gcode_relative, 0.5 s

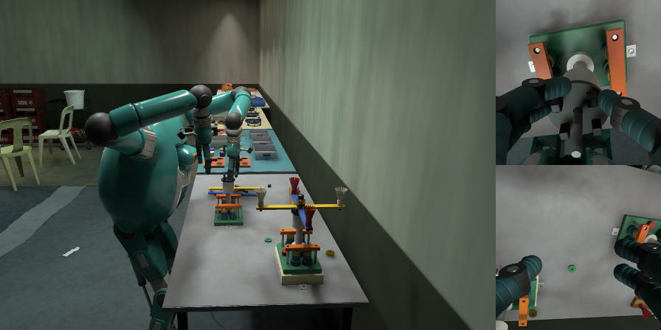R 314 -346 1137, -1 21 -98, -40 90 20, 60, tips 0 -39 145, 12 37 147, -12 38 146. L 353 -31 996, -3 3 -100, -4 -100 -3, 29, tips 0 24 146, 12 -14 144, -12 -30 148. Base. Camera 605 -1543 1506, -12 95 -29, 99 13 1

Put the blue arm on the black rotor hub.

T1 G91 G1 X0.0 Y0.0 Z0.0 A0.0 B0.0 C0.0 S59.9
T2 G91 G1 X-19.4 Y21.7 Z60.9 A0.0 B0.0 C0.0 S50.2
T2 M100 (thumb) 0.0 8.7 0.1
T2 M100 (index) 0.0 -16.8 2.7
T2 M100 (middle) 0.0 -1.5 -1.1
